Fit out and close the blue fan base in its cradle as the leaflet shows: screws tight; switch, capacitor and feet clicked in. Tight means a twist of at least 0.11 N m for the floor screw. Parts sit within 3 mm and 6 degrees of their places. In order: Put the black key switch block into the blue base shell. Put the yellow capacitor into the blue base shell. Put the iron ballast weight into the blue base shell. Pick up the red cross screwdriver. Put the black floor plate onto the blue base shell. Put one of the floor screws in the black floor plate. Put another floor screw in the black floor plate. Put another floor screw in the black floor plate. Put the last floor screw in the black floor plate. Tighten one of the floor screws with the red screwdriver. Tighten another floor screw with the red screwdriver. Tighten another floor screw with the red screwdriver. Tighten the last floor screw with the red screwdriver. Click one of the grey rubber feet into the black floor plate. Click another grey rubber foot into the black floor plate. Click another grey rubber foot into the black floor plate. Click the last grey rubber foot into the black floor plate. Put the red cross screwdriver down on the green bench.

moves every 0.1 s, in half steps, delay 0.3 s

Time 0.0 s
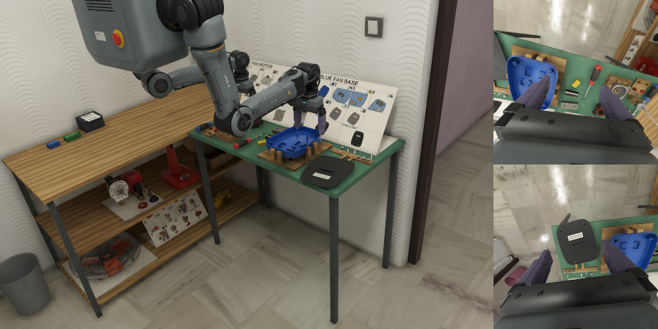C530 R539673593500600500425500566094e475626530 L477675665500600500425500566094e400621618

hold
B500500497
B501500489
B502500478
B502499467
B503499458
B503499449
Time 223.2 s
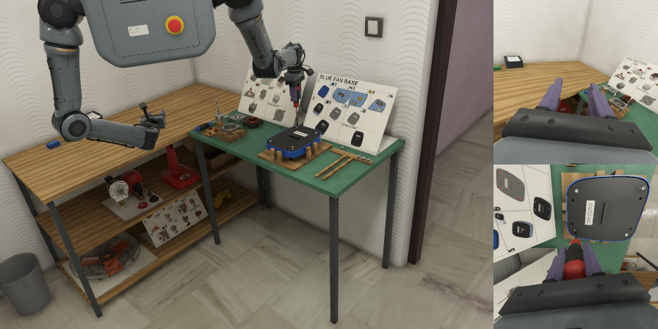C530 R535681689500600499428499431030e504610606 L382667658494506600600500506049e346621541

R500506500502614500500
R500506500502614498500
R500506500502614498500
R502506498504616498500
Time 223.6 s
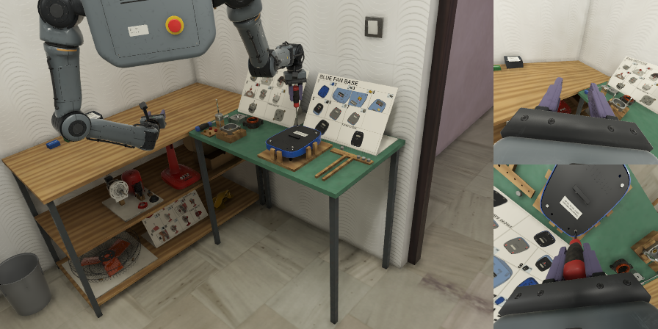C530 R535681689499600499401500510030e500609610 L382667658494506600600500506049e346621541

R502506498504616500500
R502506500502614498500
R500506500500614498500
R500506498502614498500
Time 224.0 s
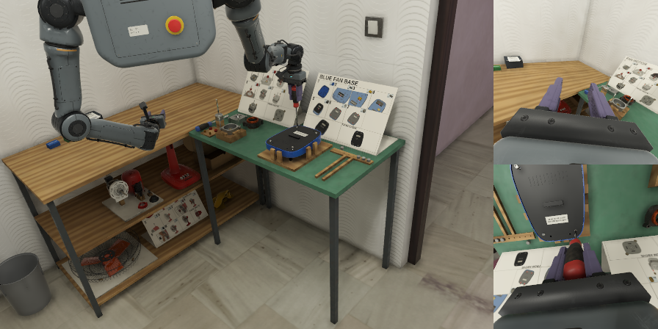C530 R536681689500600500443500582030e496605616 L382667658494506600600500506049e346621541

R500506498502614498500
R500506498502610498500
R500506498502590498500
R500506498502568498500
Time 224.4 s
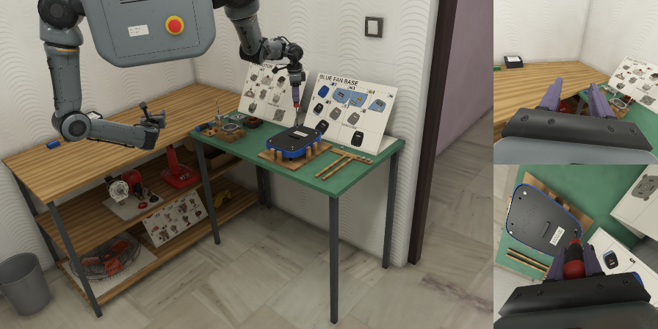C530 R536681689500600499514501599030e494599623 L382667658494506600600500506049e346621541

R500506498500556498500
R500506498500550498500
R500506498500546498500
R500506498502542498500
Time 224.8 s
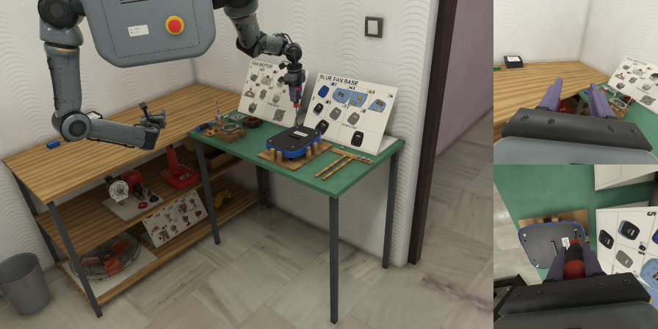C530 R536681689500600500573500568030e493594628 L382667658494506600600500506049e346621541

R500506498500528500500
hold
hold
hold
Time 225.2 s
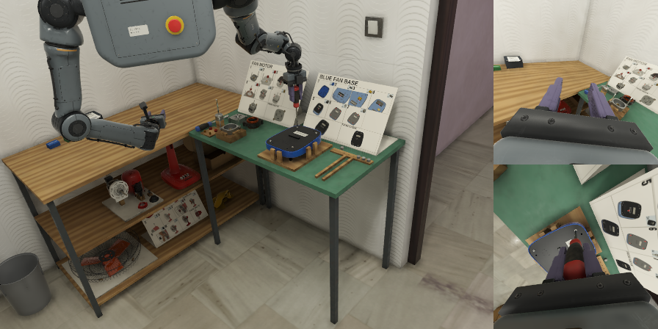C530 R535681689500600500592500539030e492592630 L382667658494506600600500506049e346621541

R500504498500518498500
R500504498500538498500
R500506498500546498500
R500506498500544500500
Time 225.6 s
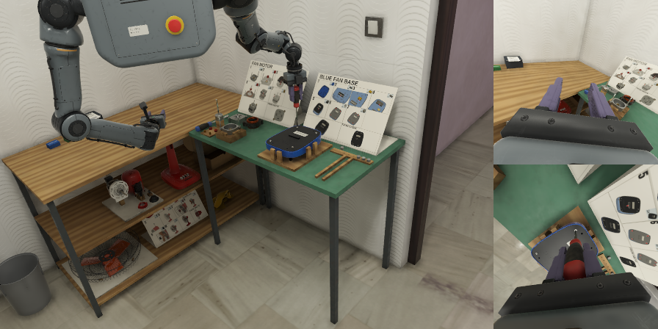C530 R536681689500600499595500533030e493591631 L382667658494506600600500506049e346621541

R500506496500532500500
R498504496500522498500
R498504496500516498500
R500504498500516500500
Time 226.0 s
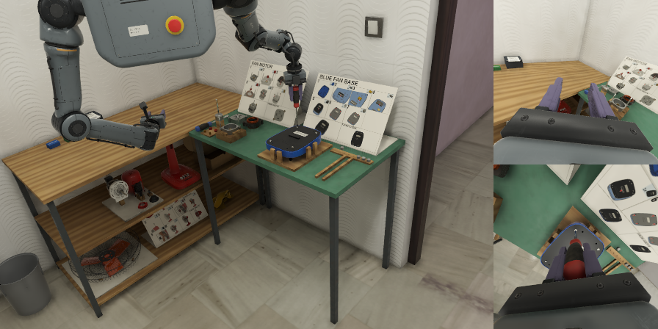C530 R536681689500600499600500502030e493589632 L382667658494506600600500506049e346621541

R500504498500516500500
R500506498500518500500
R498506498500528500500
R498506498500536500500
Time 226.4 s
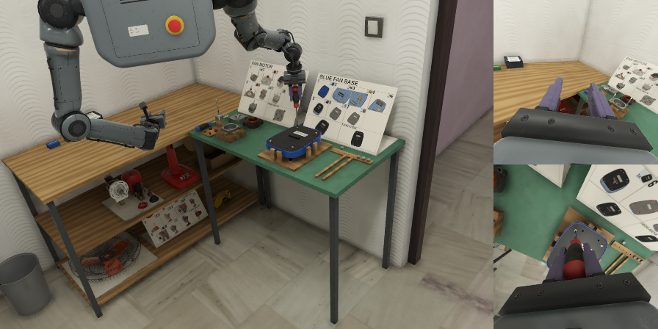C530 R536681689500600500599500489030e492589633 L382667658494506600600500506049e346621541

R498506498500532500500
R498506498500522500500
R498506496500516500500
R498504496500514500500
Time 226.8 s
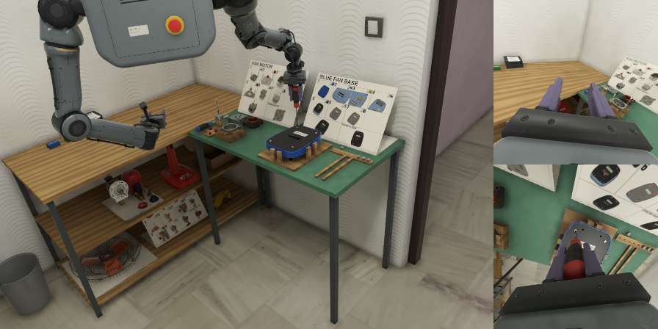C530 R536681689500600500595500468030e493587633 L382667658494506600600500506049e346621541

R498504498500514500500
R498504498498516500500
R498504498498516500500
R498506496500516500500
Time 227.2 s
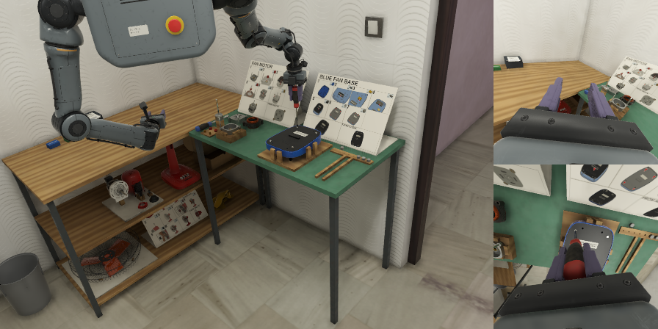C530 R536681689500600500590500456030e492587634 L382667658494506600600500506049e346621541

R498506496500516500500
R500500500500498500500
hold
hold
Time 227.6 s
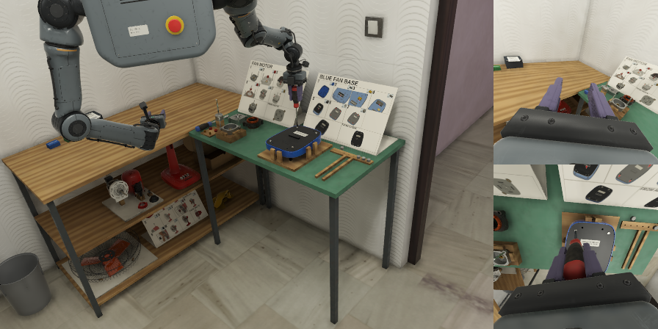C530 R535681689500600500585500447030e492587634 L382667658494506600600500506049e346621541

hold
hold
R500504500500512500500
R500506500500524500500
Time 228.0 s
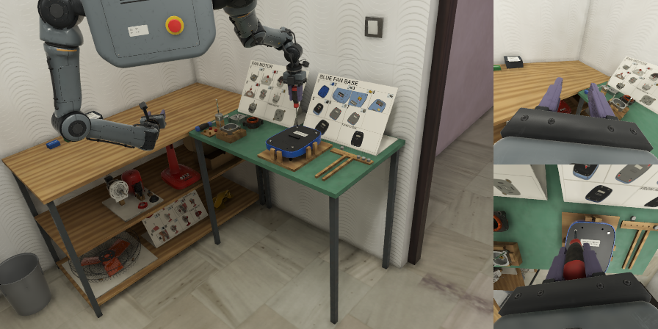C530 R535681689500600500585500448030e492586634 L382667658494506600600500506049e346621541

R498506498500528500500
R498506498500526500500
R498506498500518500500
hold
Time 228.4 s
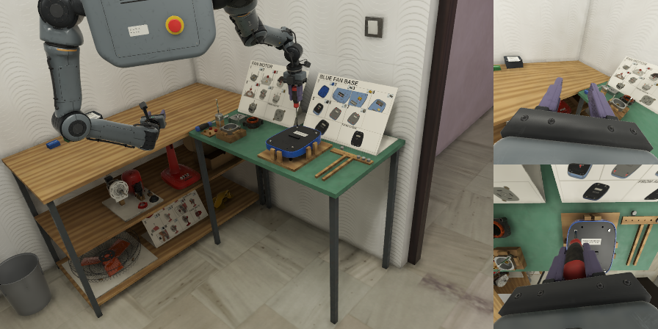C530 R536681689500600500578500437030e493586635 L382667658494506600600500506049e346621541

hold
R498504498500490500500
R498502498500478500500
R498494498500482500500
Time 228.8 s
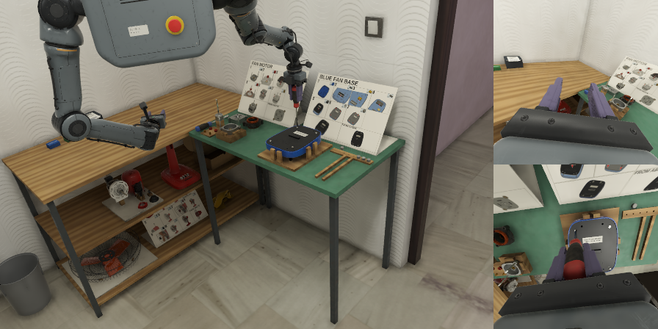C530 R536681689500600500574500432030e493585635 L382667658494506600600500506049e346621541

R498486498
R500488500
hold
hold
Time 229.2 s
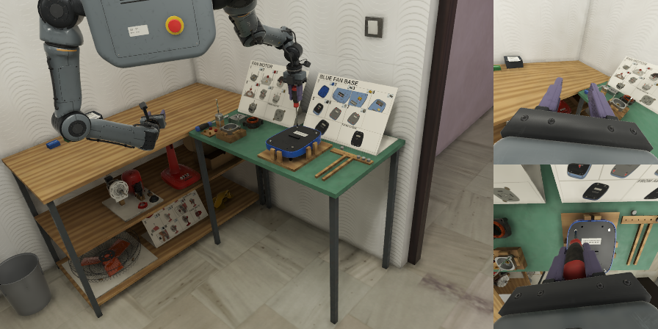C530 R535680689500600500581500441030e491586635 L382667657494506600600500506049e346621541

hold
hold
Re497514490
Re498524484
Re498526480
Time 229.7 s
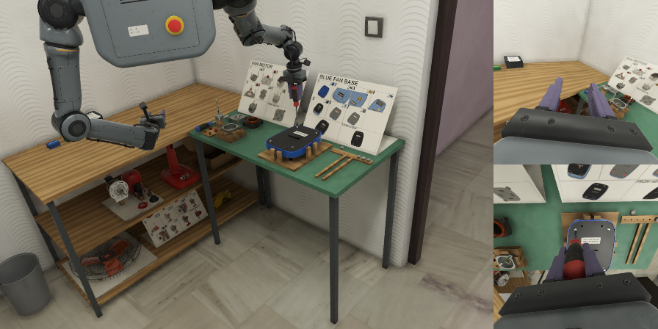C530 R535679689500600500581500441030e492585635 L382667657494506600600500506049e346621541

Re500526478
Re502528476
Re502528476
Re502528476
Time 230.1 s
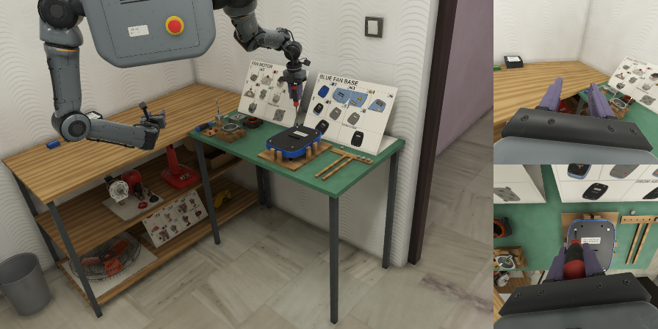C530 R535679689500600500581500441030e492591631 L382667657494506600600500506049e346621541

Re505528474
Re507528471
R502496500e507526471
R502476498e509522475
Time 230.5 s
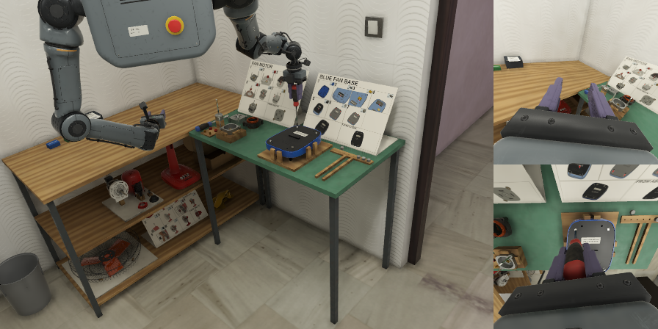C530 R535679689500600499581500441030e493597626 L382667658494506600600500506049e346621541

R500454496500492500500e512518479
R495454485500460500500e520528464
R493466469500426500500e532544439
R492484457500406502500
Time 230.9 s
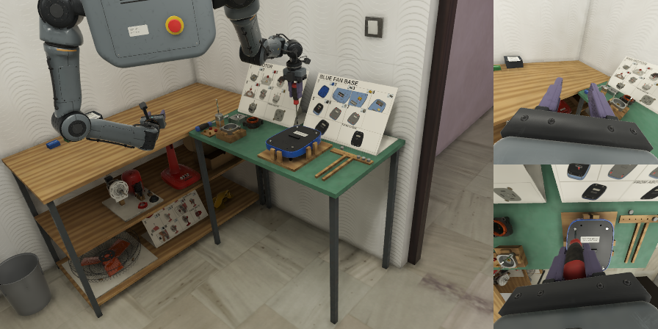C530 R535674688500600500582500443030e495602620 L382667657494506600600500506049e346621541

R492496455500400502500
R492500457500398502500
R492500457500400502500
R492500457500400500500
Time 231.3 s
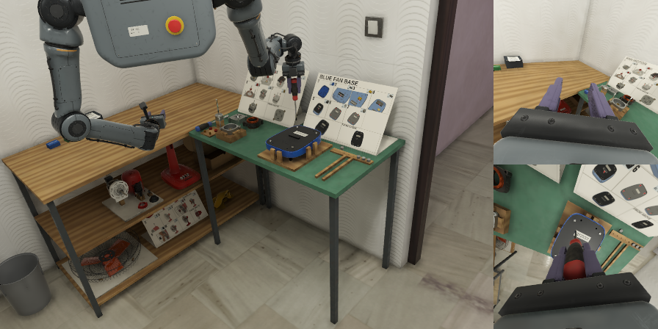C530 R534669682500600500600500494030e500609609 L382667657494506600600500506049e346621541

R492500457500400500500
R490500457500402500500
R492500457500402502500
R492500457500400502500
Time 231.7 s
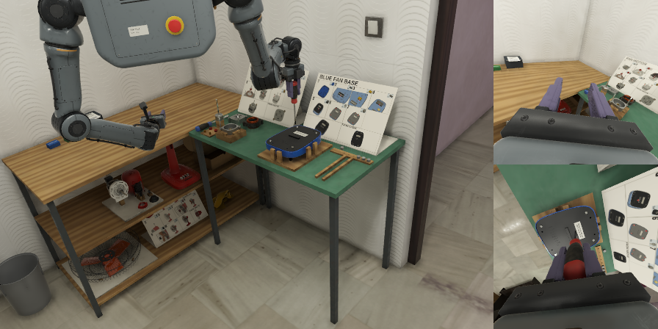C530 R532669671500600500569500573030e502618591 L382667657494506600600500506049e346621541

R492500457502400500500
R492500459507400495500
R492500461511402491500
R494500461509402491500
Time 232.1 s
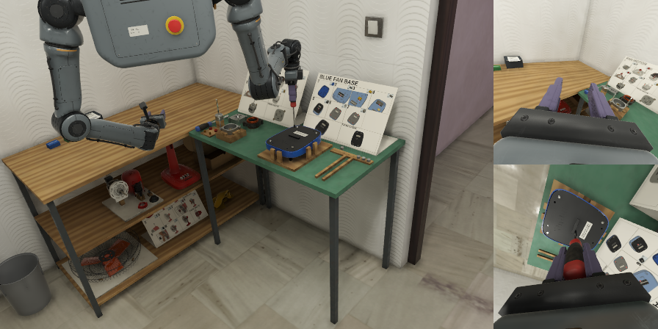C530 R530669662500600500500500600030e499621579 L382667658494506600600500506049e346621541

R494500459505402488500
R492500459501400490500
R490502457497400490500
R492500459495402491500
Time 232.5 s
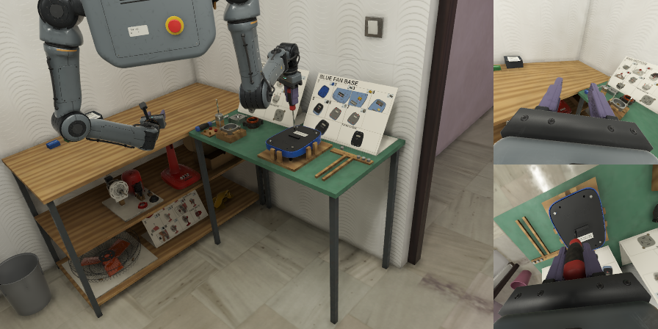C530 R528669653504600508431497572030e490623566 L382667658494506600600500506049e346621541

R492500457495402491500
R492500459490408497500
R490502461486416501500
R493504471486436503500
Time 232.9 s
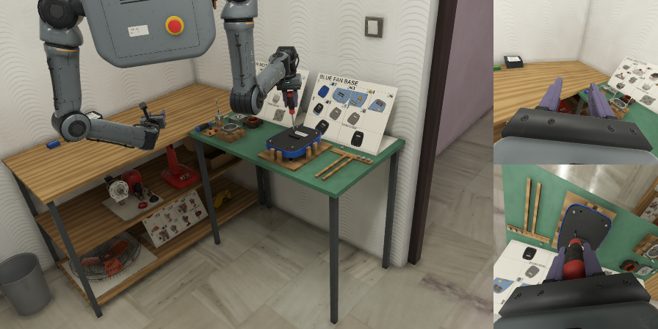C530 R526669643504600509400504505030e483623558 L382667658494506600600500506049e346621541

R496508480490458503500
R499508490494478503500
hold
hold
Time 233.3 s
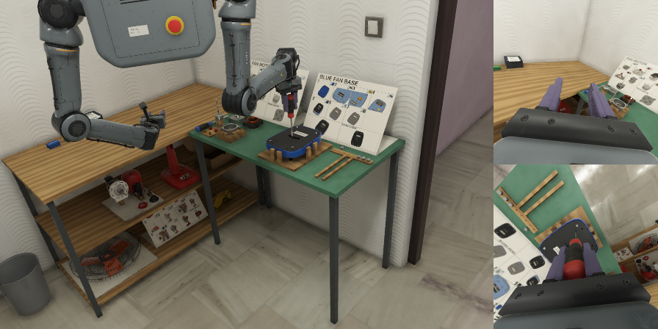C530 R525670637501600501409501459030e479623559 L382667658494506600600500506049e346621541

R500498500
hold
hold
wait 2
R500516500
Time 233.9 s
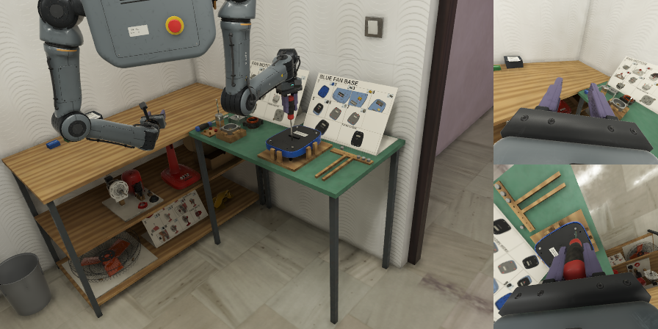C530 R525671636500600500411500454030e478623560 L382667658494506600600500506049e346621541

R500532500
R500532500
R500526500
R500520500
R500516500
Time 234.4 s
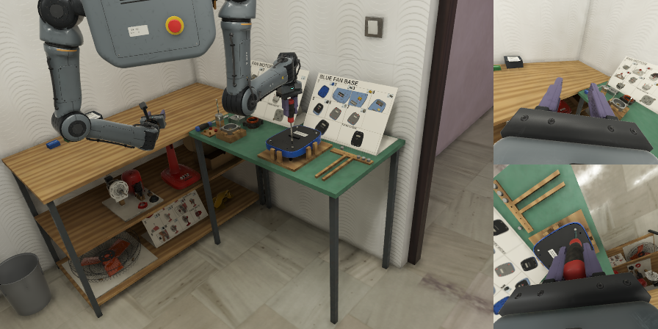C530 R525676636500600500411500454030e480623559 L382667657494506600600500506049e346621541

hold
hold
R498504498
hold
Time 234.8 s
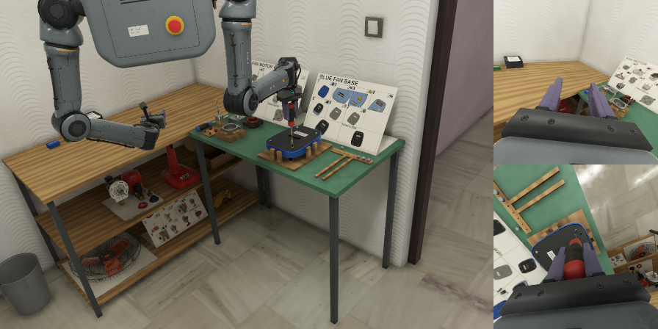C530 R525679636500600500411500454030e481623558 L382667658494506600600500506049e346621541

R498504498500504500500
R498506498500522500500
R498506498498548500500
R500508498498576500500
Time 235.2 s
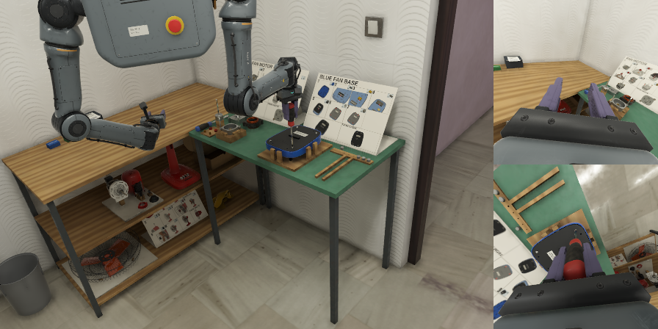C530 R525679636500600500411500455030e481623558 L382667658494506600600500506049e346621541

R498508498500598500500
R498508496500610500500
R498506498500610500500
R498506498500610500500
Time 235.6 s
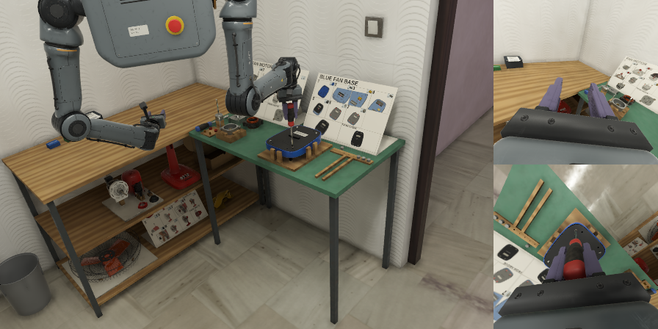C530 R525679637500600500400500496030e482623557 L382667658494506600600500506049e346621541

R498506498500610500500
R498506498500612502500
R498506498500612502500
R496506498498610500500
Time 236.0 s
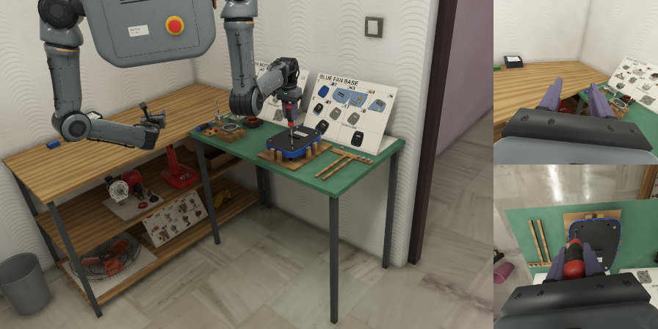C530 R525679636500600500438500578030e485623555 L382667658494506600600500506049e346621541

R496506498500610500500
R498506498500610502500
R498506498500610502500
R498506498500612502500
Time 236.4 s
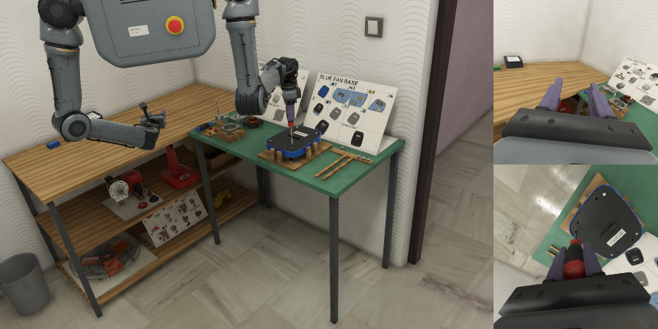C530 R524679636500600500505500600030e488623556 L382667658494506600600500506049e346621541

R496506498500612500500
R496506500500610500500
R498506500500610502500
R498506500500610502500e503500510
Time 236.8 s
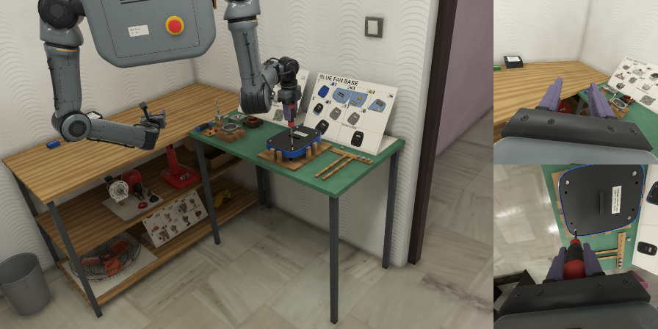C530 R525679636500600501578500562030e492623558 L382667658494506600600500506049e346621541

R496506498500610500500e490500501
R496506498500612500500e490500501
R498506498500608500500e494500503
R498506498500588500500
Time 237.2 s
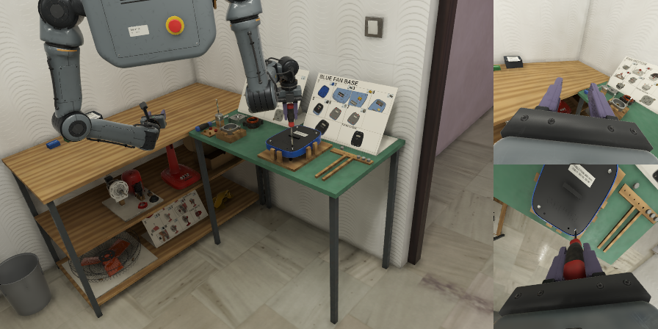C530 R525679636500600500597500475030e497622561 L382667658494506600600500506049e346621541

R498506498500564500500e497502506
R498506500500534500500
R498506498500512500500
hold
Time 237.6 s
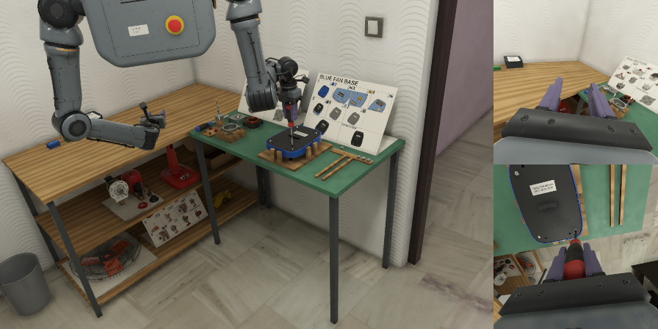C530 R525680636500600500561500421030e498622561 L382667658494506600600500506049e346621541

hold
R498498500
R498492500500496500500
R498490500500476500500
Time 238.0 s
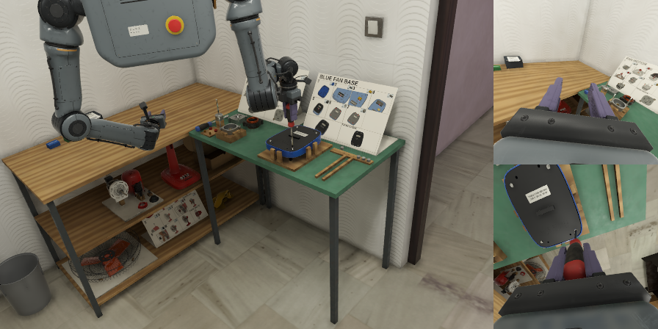C530 R525680636500600500557500418030e498622561 L382667658494506600600500506049e346621541

R500494500500452500500
R500500500500424500500
R500500500500402500500
R500498500500392500500
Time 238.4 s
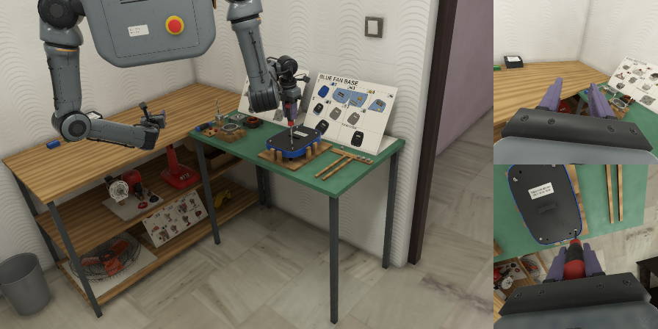C530 R524678636501600500571500430030e498622560 L382667658494506600600500506049e346621541

R500498500500390500500
R500500500500390500500
R500500500500392500500
R500500500500392500500
